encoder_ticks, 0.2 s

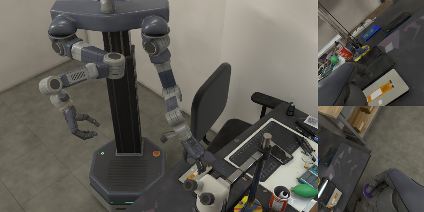R joints -51 89 78 92 -54 -107 20, 516 -19 1086, -19 83 -52, 68 -27 -68, 21, tips 15 29 124, 21 65 125, 4 64 125, -12 65 122, -28 67 109. L joints 59 17 -52 97 -12 -76 41, 489 376 828, 5 4 -100, -70 -71 -6, 74, tips 15 -3 124, 24 -91 126, 7 -92 125, -10 -40 66, -21 -39 59. Torso joints 591. Camera 1492 278 2074, -75 -3 -66, -2 100 -2
1464,3063,2939,3089,1429,836,2277,21,15,29,124,21,65,125,4,64,125,-12,65,122,-28,67,109,2717,2245,1452,3153,1909,1179,2519,74,15,-3,124,24,-91,126,7,-92,125,-10,-40,66,-21,-39,59,591

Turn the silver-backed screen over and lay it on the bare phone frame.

1464,3063,2939,3089,1429,836,2276,20,15,29,124,21,65,125,4,64,125,-12,65,122,-28,67,109,2710,2258,1463,3107,1928,1195,2526,75,15,-2,124,24,-92,126,7,-93,125,-10,-40,66,-20,-39,60,591
